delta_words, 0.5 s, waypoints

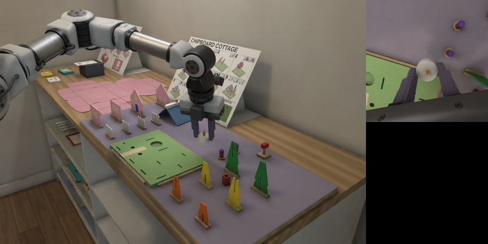R 57 388 764, 8 98 18, 91 0 -42, 35. Base. Camera 481, 0 42 91, 100 1 0

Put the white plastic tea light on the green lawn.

R left 127 down 7 away 49 tipaway 0 close 3 B500500500
